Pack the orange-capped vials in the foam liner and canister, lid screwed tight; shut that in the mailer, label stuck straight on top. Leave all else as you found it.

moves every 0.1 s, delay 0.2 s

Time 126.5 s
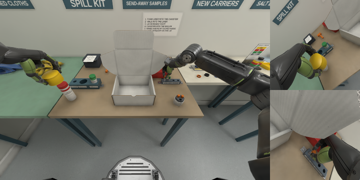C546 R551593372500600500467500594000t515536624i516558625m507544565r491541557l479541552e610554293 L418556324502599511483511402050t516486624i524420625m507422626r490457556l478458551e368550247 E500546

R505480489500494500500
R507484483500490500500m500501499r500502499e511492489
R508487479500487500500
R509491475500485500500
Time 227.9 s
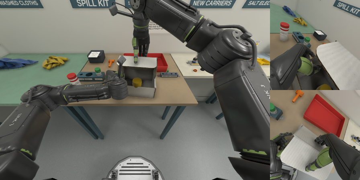C546 R504557357495590458511543590091t515494624i521600625m504600625r488600622l473599605e559527309 L480580361534547581592501461012t515473624i515434625m507457573r490460566l479460559e414570305 E500546

R501502497506500499500t500505501i500496501m500498500 L489497482500505500500
R500505495510500499500t500505501i500496501m500498500 L482495485500508500500
R499507493514500498500 L477494489500511500500t500502500i500498500
R500509492517500498500t500504500i500497500m500498500r500499500l500499500 L472493493500514500500e449488464
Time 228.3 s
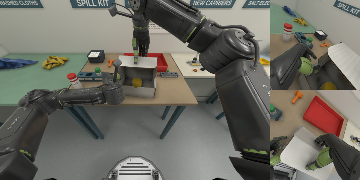C546 R504558357496592462511538592086t515497625i521598626m504599625r488595622l473595607e561527309 L477579354537547580591501458013t515473624i515434625m507457574r490460566l479461560e409573302 E500546

R500510492518500498500r500498500 L469491497500516500500e447483455
R500511492518500498500i500498500l500499500 L470488501500516500500e451482451
R500511492518500498500t500503500i500498500m500498500r500497500l500499501 L472485503500516500500
R500511492518500498500i500497500m500498500 L475482506500514500500
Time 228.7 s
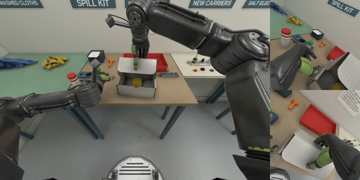C546 R503562355498599486512514598079t515501625i521595626m504596625r488594622l473594607e570528308 L465577351552547571580501441015t515475624i515432625m507456574r490460566l479461560e389568287 E500546

R500511493518500498500m500498500l500498501 L478480507500512500500
R500511494518500498500t501503500i500497500m500498500r500498500l500498501 L481481508500511500500
R501512495518500497500m500498500l500498501 L485483507501509500500
R501512495518500497500i500497500m500498500r500498500e498501501 L490487505501506499500
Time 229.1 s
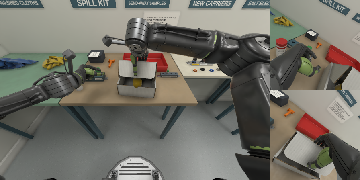C546 R503567354502599514512486598075t515503625i521593626m504594625r488591622l473593608e575529308 L455570354566548558566500425016t515475624i515432625m507456574r490460566l479461560e375561269 E500546

R500512495518500498500t500503500i500497500m500497500r500498500l500498501e495502502 L494492503500503500500
R500513495517500498500i500497500r500498500e492505503 L498495501
R501515494515500498500t500503500i500497500m500498500r500497500l500498500 L500498500500501500500
R500513492t500503500i500497500m500498500r500497500l500498500
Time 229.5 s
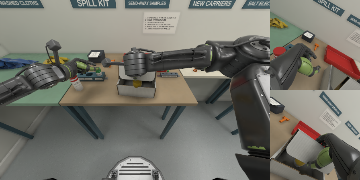C546 R503572352505591540511459591071t515506625i521591626m504592625r488589621l473591609e575530309 L449565356572547551558500419016t515475624i515432625m507456574r490460566l479461560e373558263 E500546

R500510492501501499500t500504500i500497500m500498500r500499500l500498500
R501507493493501500500i500496500
R501503494486500501500t500503500i500497500
R501502494483500502500t500501500i500499500m500499500
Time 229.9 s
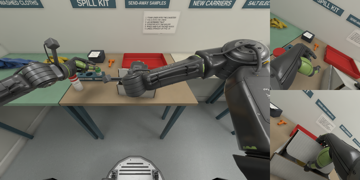C546 R503576350506585552510448585069t515507625i521590625m504590625r488588621l473588609e572533310 L449564356572547551557500418016t515475624i515432625m507456574r490460566l479461560e372557262 E500546

R500504493482500503500t500498500i500501500m500501500r500501500l500501500e504500499
R500509493484500502500
R500514493487500502500
R500516495491500501500
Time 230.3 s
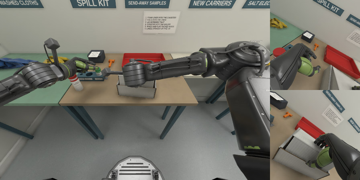C546 R503579347504594534511466593067t515509625i521590625m504591625r488587621l473587609e574533309 L449564356572547551557500418016t515475624i515432625m507456574r490460566l479461560e372557262 E500546

R501513497495500501500
R501509498m500497500
R501505499m500496500
R501502499
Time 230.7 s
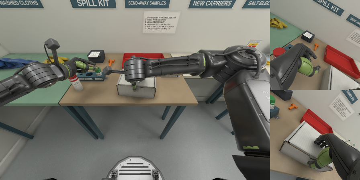C546 R502585344502599517512483598071t515507625i521591625m504594625r488588621l472588609e575537310 L449564356572547551557500418016t515475624i515432625m507456574r490460566l479461560e372557262 E500546

R501502499499500500500m500495500
Rm500495501
Rm500494501
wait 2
Rm501494501
Rm501493501
L502498499
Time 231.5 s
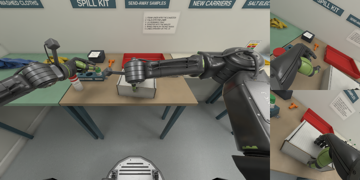C546 R502586344502599517512483598070t515507625i521591625m504593625r488588621l472588609e575538310 L449564356572547551557500418016t515475624i515432625m507456574r490460566l479461560e372557262 E500546

hold
Rm500493500
Rm500492500
R501502498
L501499500
R501499498 L500499502502500501500
R502495498t500502499i500494500m500490500r500494500l500494500 L499498505504501503500
R507489499t500508499i500488500m500487500r500488500l500488500 L498497510506503505500
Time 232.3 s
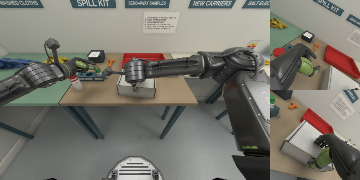C546 R502586344502599517512483598070t515507625i521591625m504592625r488588621l472588609e575538310 L449564356572547551557500418016t515475624i515432625m507456574r490460566l479461560e372557263 E500546

R514484500499499501500t500509500i500488500m500488500r500488500l500489500 L497496515508504507500
R525483499498498502500t500511500i500488500m500488500r500488500l500489500 L496495519511505508500
R536484499497498502500t500510500i500488500m500488500r500488500l500488500e538495485 L495494522513505510500
R545486499496497503500t500510500i500488500m500488500r500488500l500489500e547497478 L495494524513505511500
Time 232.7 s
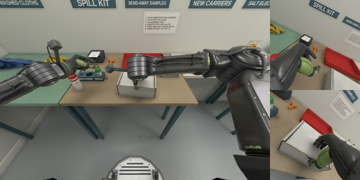C546 R505582344501599515511485598051t515513624i521580625m504578625r488578621l472577609e578536309 L448563361571548552554511417016t515475624i515432625m507456574r490460566l479461560e373558264 E500546

R551488499496496503500t500510500i500488500m500494500r500495500l500495500e552501472 L494494524513506510500
R554490499496496503500t500510500i500495500m500495500r500495500l500498500 L493494524514506510500
R554490499496497503500t500505500i500496500l500499500 L494494524514506510500
R554491499495497503500t500501500m500499500 L494495524513506510500
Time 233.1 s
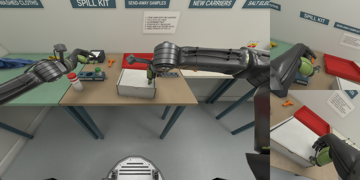C546 R523577344497599510507490599025t515525625i521565626m504564626r488565622l472565609e598535299 L445561372568548555543535417016t515475624i515432625m507456574r490460566l479461560e374560267 E500546

R553490499495496503500t500505498i500496499m500498499 L493495524513505511500
R547491499496497502500t500502500i500499500m500500499 L493494524514505511500
R539492499497497502500t500501500 L494494524514506510500
R528494500m500501500e513501480 L493494524513506510500
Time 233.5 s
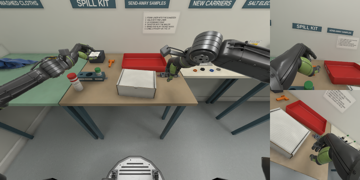C546 R546573343492600503502497600015t515531624i521561625m504562625r488562622l472564609e617540283 L442560383566547559528558423016t515475624i515432625m507456574r490460566l479461560e377562272 E500546

R518497499498499501500 L493494523513506510500
R508498499 L494495520512505508500
L495496517509504507500
R500499499 L496497511507502505500
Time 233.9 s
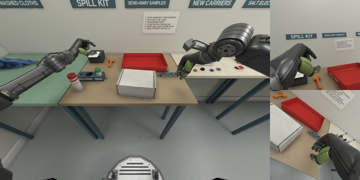C546 R559571343489599499499501600014t515532624i521561626m504562625r488562622l472564609e624541274 L439557395564545562510576435016t515475624i515432625m507456574r490460566l479461560e382562280 E500546

L498497506505501503500
L499499502
hold
L500499499500500500500
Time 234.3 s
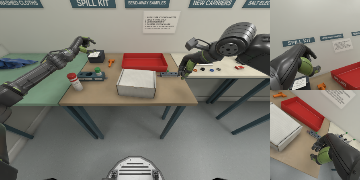C546 R560571343489599498499502600014t515532624i521561626m504562625r488562622l472564609e624541273 L437556400563543564501583444016t515475624i515432625m507456574r490460566l479461560e386563285 E500546

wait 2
L500498499
Le500494502
L500498499e499490500
Le499487501
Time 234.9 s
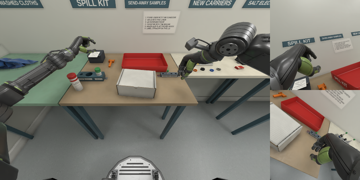C546 R560570343489599498499502600014t515532624i521561626m504562625r488562622l472564609e624541273 L437556401563543564501583444016t515475624i515432625m507456574r490460566l479461560e386563285 E500546

Le499487500
Le500488502
Le500488501
Le500486502
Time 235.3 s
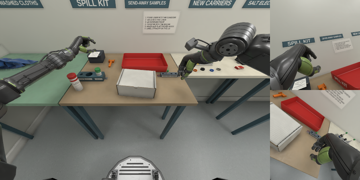C546 R560571343489599498499502600014t515532624i521561626m504562625r488562622l472564609e624541274 L437556401563543564501583444016t515475624i515432625m507456574r490460566l479461560e385558285 E500546

Re500499500 Le502484502
L501498499e503483503
Le503482502
hold
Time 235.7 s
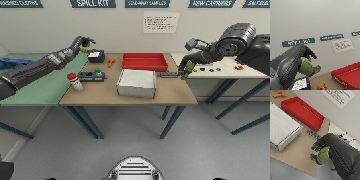C546 R560571343489599498499502600014t515532624i521561626m504562625r488562622l472564609e624541273 L437556401563543564501583444016t515475624i515432625m507456574r490460566l479461560e385552285 E500546

hold
L500500499500500500500
hold
hold
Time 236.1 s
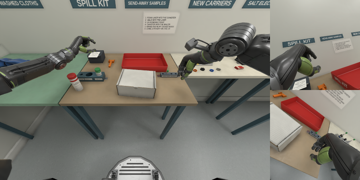C546 R560571343489599498499502600014t515532624i521561626m504562625r488562622l472564609e624541273 L437556401563543564500583444016t515475624i515432625m507456574r490460566l479461560e386547286 E500546

hold
B504506500
B511517500
B519530500
B525539500
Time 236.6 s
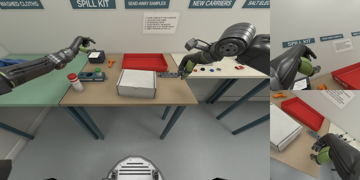C546 R559571343489599499499501600014t515532624i521561626m504562625r488562622l472564609e624541274 L437555401563543565500583444016t515475624i515432625m507456574r490460566l479461560e386547286 E500546

B529545500
B529545499
B525539499
B519529500
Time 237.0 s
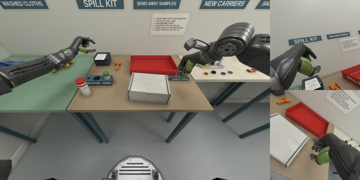C546 R559571343490599498499502600014t515532624i521561626m504562625r488562622l472564609e627541272 L436557401563543564501583444016t515475624i515432625m507456574r490460566l479461560e389547284 E500546

B510516500
hold
hold
hold
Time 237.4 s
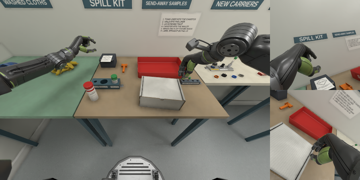C546 R561571342490599498499502600014t515532624i521561626m504562625r488562622l472564609e626541272 L438557400564543564501583444016t515475624i515432625m507456574r490460566l479461560e388547284 E500546

hold
hold
hold
hold
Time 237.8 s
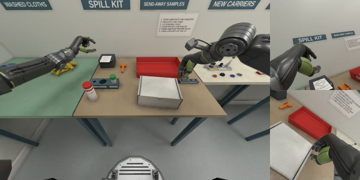C546 R559571343489599499499501600014t515532624i521561626m504562625r488562622l472564609e623541274 L437556401563543564500583444016t515475624i515432625m507456574r490460566l479461560e385547286 E500546

hold
hold
hold
L499506501
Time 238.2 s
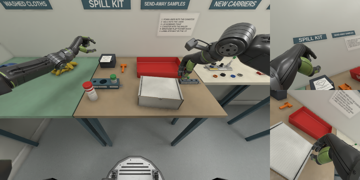C546 R560571343489599498499502600014t515532624i521561626m504562625r488562622l472564609e624541273 L437556401563543564501583444016t515475624i515432625m507456574r490460566l479461560e386547286 E500546

L499513502
L499523503
L499531505
L499537506
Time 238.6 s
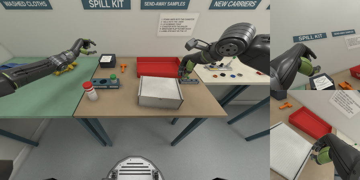C546 R560571343489599498499502600014t515532624i521561626m504562625r488562622l472564609e624541273 L437560402563543564501583444016t515475624i515432625m507456574r490460566l479461560e387549287 E500546

L500539506
L500534505
L501526503
L501517501
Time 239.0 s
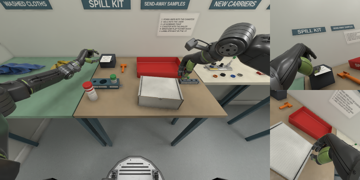C546 R560571343489599498499502600014t515532624i521561626m504562625r488562622l472564609e624541273 L436577405564543564501583444016t515475624i515432625m507456574r490460566l479461560e390557290 E500546

L502510500
Le503499503
hold
L500498499
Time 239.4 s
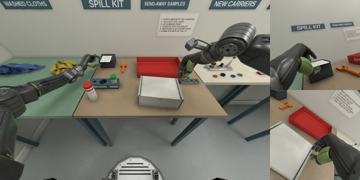C546 R560571343489599498499502600014t515532624i521561626m504562625r488562622l472564609e624541273 L437584406564543564501583444016t515475624i515432625m507456574r490460566l479461560e393562293 E500546

hold
hold
hold
L499499499
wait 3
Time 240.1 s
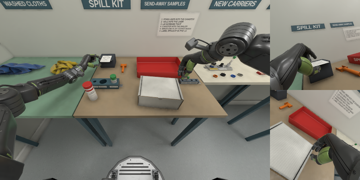C546 R560571343489599498499502600014t515532624i521561626m504562625r488562622l472564609e624541273 L437584406563543564501583444016t515475624i515432625m507456574r490460566l479461560e393561293 E500546

R500500499 L501500501500501500500t500496499i500503499
R499501500 L503502504t501491498i501509498m500500498r500500498l500499498
R499502500501500500500 L506505507t500497500i500503500m499500500r499500500l501500500
R499502500 L508507509500501500500t501492498i501507498m500500498r500500498l500500499
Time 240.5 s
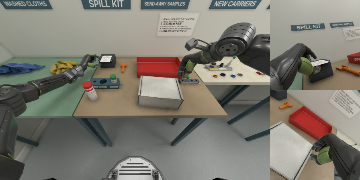C546 R560571343489599498499502600014t515532624i521561626m504562625r488562622l472564609e624541273 L437585407564543564500583444013t515473624i515434625m507456574r490460566l479461560e394561294 E500546

R499502499501500500500 L509506511t499504501i499496501m500500501r500500501l500500501
R499501499t500505500i500494500m500496501r500495500l500494500 L510504511t500496499i500504499m500500499r500500499l500500499
L509503510t499505501i499495501m500500502r500500501l500500501
Rt500505500i500494500m500495500r500495500l500494500 L508502508t500503501i500498501m500500501r500500501
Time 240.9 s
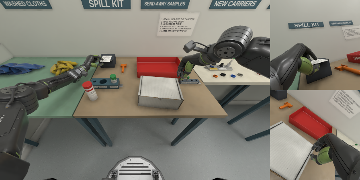C546 R559572343489599499499500600014t515532624i521561626m504562625r488562622l472564609e624542273 L440588411565543563500583444007t515468623i516437624m506456573r490460565l478461559e400564298 E500546

Rt500504500i500494500m500494500r500495500l501494500 L506500505
Rt500504500m500494500r500495500 L504499503
R499499499t500504500i500496499m500494500r500495500 Li499500500
Rt500501500i500497499m500499500
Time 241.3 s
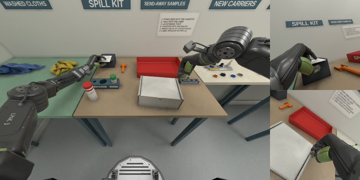C546 R559572343489599500499500600002t515538624i521554626m504556626r488556622l472556610e624542273 L443589414565543563500583444011t515471624i516435625m506457574r490460566l478461560e406566302 E500546

Rt500507498i500495498m500498499
R500499499t501514495i499492497m500496498 Lt500495500i501505500
Rt502515495i499491497
Rt501504499i499496499m500499500 Lt500495500i501505500
Rt501502500i500497499 Lt500496500i500505500
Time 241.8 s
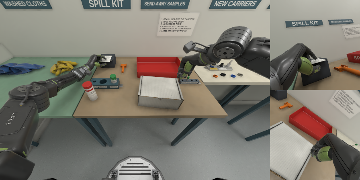C546 R559572343489599500499500600000t515542624i521551626m504550625r488551622l473553609e624542274 L444589415565543563500583444010t515471624i515436625m506457574r490460566l478461560e407566302 E500546

Rt501501499i500498499 Lt500496500i500505500
Rt501502499 Lt500496500i500505500
Rt501502499 Lt500496500i501505500
Rt501503499 Lt500496500i501506500
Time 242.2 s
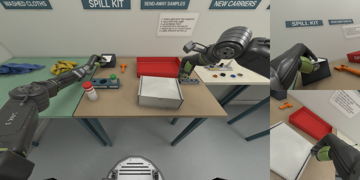C546 R559572343489599500499500600000t514541625i521550626m504550625r488551622l473553609e624542273 L444589415565543563500583444000t515465624i516443626m506457574r490460566l478461560e407566302 E500546

Ri500501500 Lt500499499i501502499
Lt500492497i501510496m500500499r500500499l501500499
Lt502484494i503516493m500500497r500500497l501500497
Lt502478491i503519490
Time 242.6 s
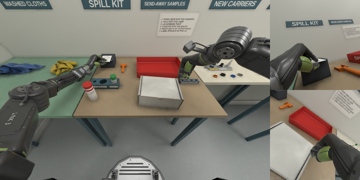C546 R559572343489599500499500600000t514539624i521549625m504550625r488551622l473553609e624542274 L444589415565543563500583444000t515463625i517446626m506457574r490460566l478461560e407566302 E500546

Lm500500497r500500497l501500497
Li501518490m500500497r500500497l501499497
Lt501483493i501520490m500500497
Lm500500497r500500497l500500498
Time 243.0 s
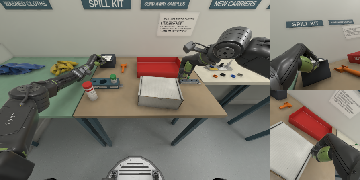C546 R559572343489599500499500600000t514539624i521549625m504550625r488551622l473553609e624542274 L444588415565542564500583445000t516460623i519448626m506456571r490460563l479461557e407566302 E500546

Lt503484493m500500497l500500498
Rt500504499 Lm500500497r500499497l500500498
hold
Lm500500497l500499498
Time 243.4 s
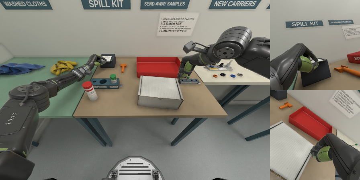C546 R559572343489599500499500600000t514539624i521549625m504550625r488551622l473553609e624542274 L444588415565542563500583445000t515458623i517447625m506456567r490460559l479460554e407566302 E500546

Rt501503499 Li503520491m500499498r499499498
Ri501502500
hold
Lt504484493i503520490m500499499r500498499l500499500
hold
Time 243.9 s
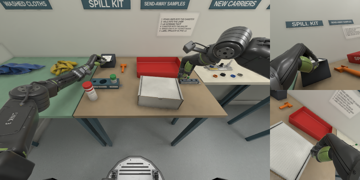C546 R559572343489599500499500600000t514539624i522549625m504550625r488551622l473553609e624542274 L444589415565542563500583445000t515458623i518447625m506455563r490458556l478459551e407566302 E500546

hold
hold
hold
R498499500
hold
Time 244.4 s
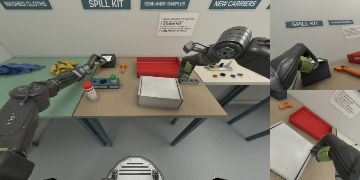C546 R559572343489599500499500600000t514540624i522549625m504550625r488551622l473553609e624542274 L444588415565542563500583445000t515459623i517448625m506455563r490457556l478458551e407566302 E500546

R499499499
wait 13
Lt506484493i504519491
hold
hold
hold
hold
hold
hold
hold
hold
hold
hold
hold
L499499498
L500495498
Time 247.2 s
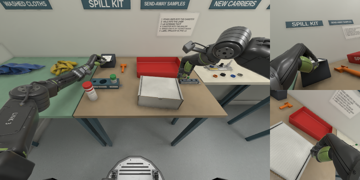C546 R558572343489599500499500600000t514540624i522549625m504550625r488551622l473553609e624542274 L444588415565542563500583445000t515459623i517448625m506455563r490457556l478458551e407566302 E500546

L502489496
L504483493
L508476489t504488496i503516493
L515471486t503495499i502510496
